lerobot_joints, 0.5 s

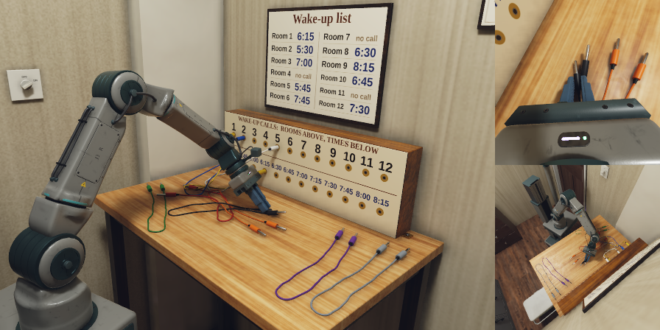R joints 2 29 -11 98 -46 48 101, 592 -233 19, 9 -64 -76, -99 -14 0, 13. Torso joints 305. Camera -378 -719 497, 83 47 -31, 49 -87 2
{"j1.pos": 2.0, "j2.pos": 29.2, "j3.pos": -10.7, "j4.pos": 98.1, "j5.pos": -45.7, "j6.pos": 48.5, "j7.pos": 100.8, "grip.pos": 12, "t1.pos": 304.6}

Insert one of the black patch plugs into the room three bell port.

{"j1.pos": 0.3, "j2.pos": 19.5, "j3.pos": -9.9, "j4.pos": 103.7, "j5.pos": -45.8, "j6.pos": 50.3, "j7.pos": 96.5, "grip.pos": 0, "t1.pos": 304.6}
